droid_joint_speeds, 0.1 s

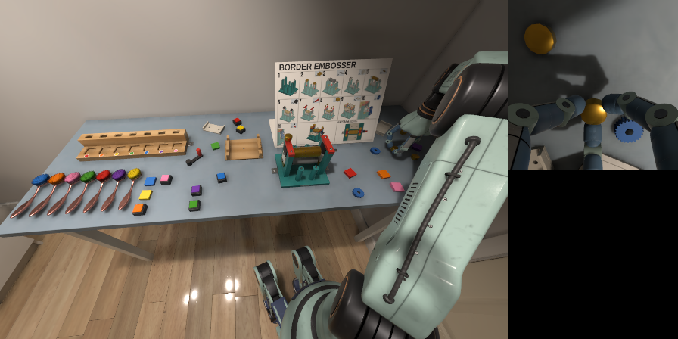R joints 58 32 72 12 69 -136, 328 -489 34, -1 0 -100, 26 97 0, 19, tips 0 -17 146, 16 9 146, -15 8 146. Torso joints 72. Base. Camera 77 185 507, 57 -20 -80, -34 -94 0

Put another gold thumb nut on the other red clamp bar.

[0.00, -0.01, 0.00, 0.00, 0.01, 0.00, 0.97, 0.000, 0.000, 0.000, 0.000, 0.000, 0.000, 0.000, 0.000, 0.000, 0.000, 0.000, 0.000, 0.00]
